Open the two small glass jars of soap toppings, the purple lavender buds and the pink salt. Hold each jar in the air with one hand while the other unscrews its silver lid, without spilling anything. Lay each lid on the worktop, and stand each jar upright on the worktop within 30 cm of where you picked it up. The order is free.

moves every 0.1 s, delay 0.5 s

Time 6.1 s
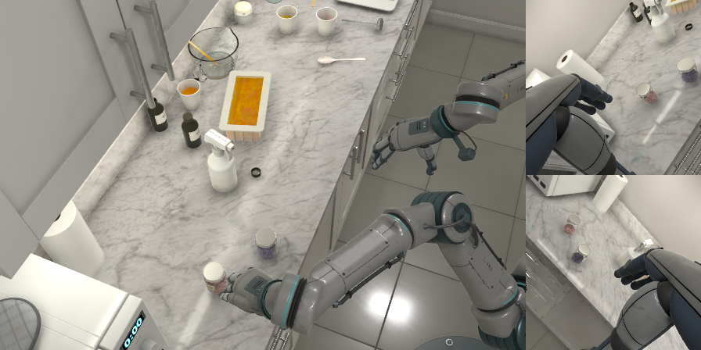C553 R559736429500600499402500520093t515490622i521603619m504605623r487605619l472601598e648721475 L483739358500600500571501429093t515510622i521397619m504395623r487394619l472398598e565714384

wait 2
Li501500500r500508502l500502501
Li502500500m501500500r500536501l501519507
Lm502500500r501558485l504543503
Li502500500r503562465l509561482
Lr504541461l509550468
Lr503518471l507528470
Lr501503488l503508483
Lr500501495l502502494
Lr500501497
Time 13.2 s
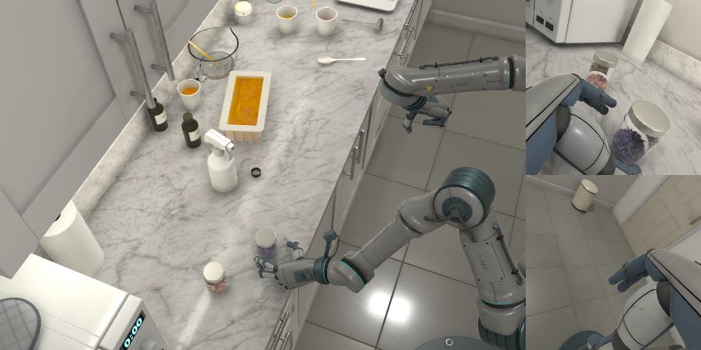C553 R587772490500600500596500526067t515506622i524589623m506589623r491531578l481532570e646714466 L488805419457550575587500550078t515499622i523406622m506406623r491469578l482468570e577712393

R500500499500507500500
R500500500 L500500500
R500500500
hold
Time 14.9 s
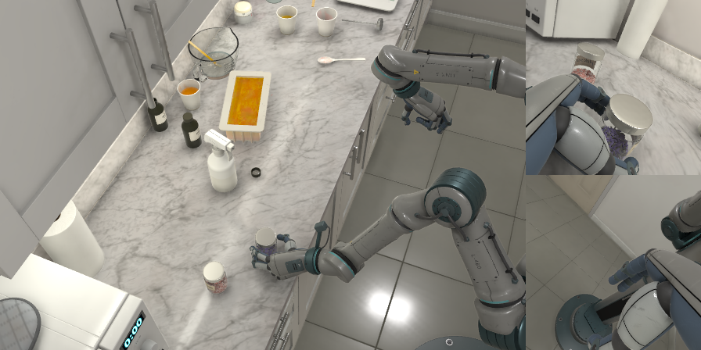C553 R587772490500600500595500469067t515506622i524589623m506589623r491531578l481532570e638716460 L484807426457550575587500550061t515491622i523416623m507415623r491469578l482468570e575716396

Lt500495499i500502500m500502500r500500499
Lt500486498i500505500m500505499r500501496l501500498
Lt501477496i499510499m500508498l502501496
L500498499i499511499m499511497r500501496
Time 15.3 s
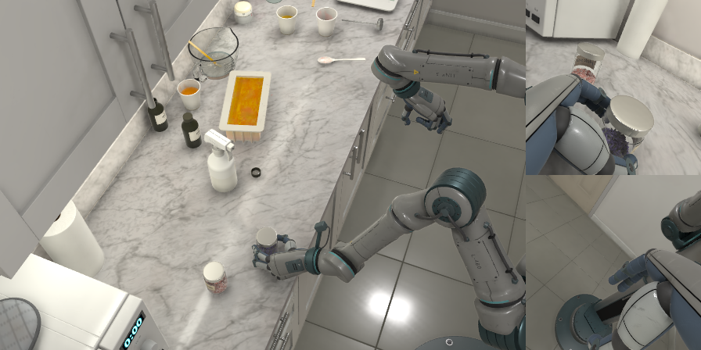C553 R587772490500600500595500469067t515506622i524589623m506589623r491531578l481532570e638716460 L484807426457550575587500550052t515488622i523422623m506421623r491469578l482468570e575716396

L501489498t501477495i499514498m499513497r500501496l502501496
L504479497r500501496l501501496
L514474500t502477495i499512498r500501496l501501496
L524475507r500501496l501501496e526481487
L536483517r500501496l501500497e527483488
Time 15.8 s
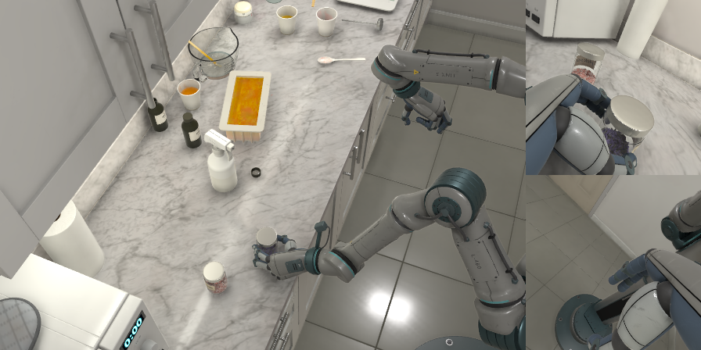C553 R587772490500600500595500469067t515506622i524589623m506589623r491531578l481532570e638716460 L484807426457550575587500550049t515486622i524423623m507422623r491469576l482468568e575716396

L543492523500499500500e526487492
L545497526r500501496l500499498e523491494
R500500500500501500500 L548498528e519492492
R500500500500504500500 L548499527500500500500r500500496l500499498e513493491
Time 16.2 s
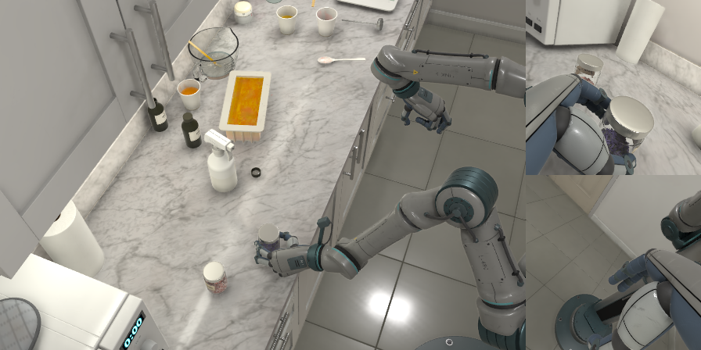C553 R587772490500600500595500469067t515506622i524589623m506589623r491531578l481532570e637716460 L486800425457550575587500550048t515486622i524424623m506423623r492470572l483470563e580711392

R499499499500507500500 L548498526e506494490
R499499498500511500500 L546498526e498495490
R499499497501515500500 L546498527500499500500t503476495m500512497r500500497e491498492
R498499498500517500500e501502503 L547498528e487501497
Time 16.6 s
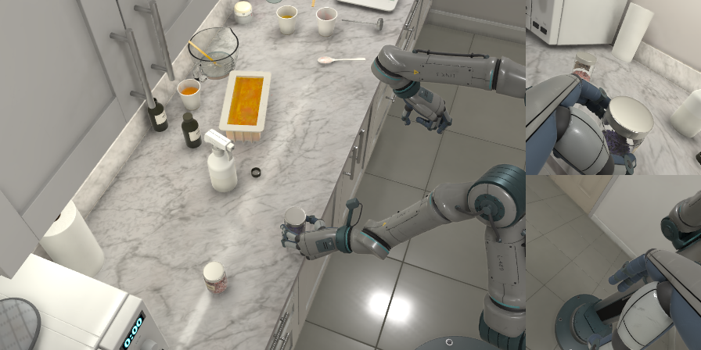C553 R587772490500600500595500469067t515506622i524589623m506589623r491531578l481532570e637716460 L504795434455550574586500551048t515486622i524424623m506423623r492471569l484470559e592704388

R499499498500517501500 L547498527e485504502
R499499497500517500500 L548498528501500500500e484507507
R499499497500517500500 L547498528e487510513
R498499498500517500500 L547498527e493511518
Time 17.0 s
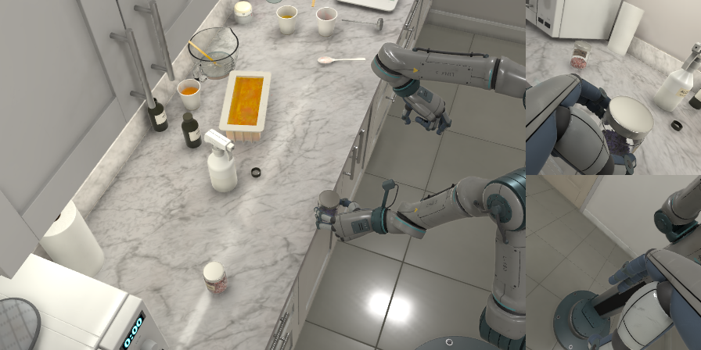C553 R587771489500600500591500459067t515506622i524589623m506589623r491531578l481532570e637717461 L526794445455550574586500552048t515486622i524424623m506423623r492471566l483469557e596702384

R498499497500517500500 L547498527501499500500e500512521
R495499491500517501500e505497500 L546498526e503514522
R492499485500515501500 L542498524e504514521
R489500477500511500500 L532498518e502512517
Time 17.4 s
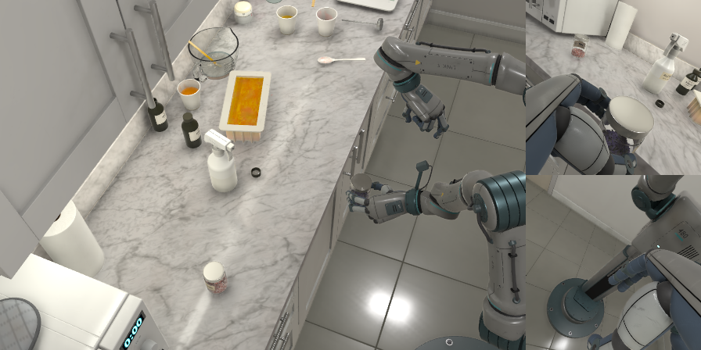C553 R586771488500600500578500437067t515506622i524589623m506589623r491531578l481532570e638718463 L547793456454550573585501553048t515487622i524424623m506423623r492471565l483469557e590703385

R487501474500507500500 L520499511e503508511
R487502477500505500500 L509499506
R491501483500503500500 L502500502500500500500
R495500490
